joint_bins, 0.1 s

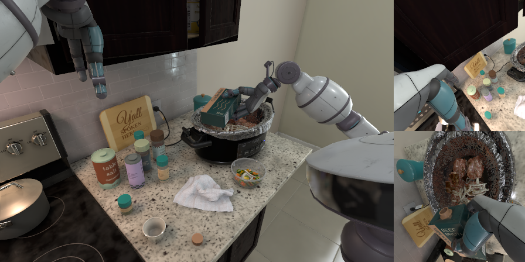R joints 93 61 -34 106 99 -77 154, 772 -254 261, 47 88 -9, 6 -14 -99, 51, tips 21 22 153, 30 93 155, 6 94 155. L joints 155 51 -77 103 -90 101 -128, 657 224 467, 0 0 -100, -100 0 0, 119, tips 21 14 152, 30 -130 154, 6 -130 154. Torso joints 366. Camera 136 278 620, 73 -45 -51, -52 -85 0

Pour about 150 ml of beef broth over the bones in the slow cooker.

134 127 125 128 122 122 127 77 128 128 128 128 128 128 128 128 128 128 128 128 128 128 128 128 255 128 128 128 128 128 128 128 128 128 128
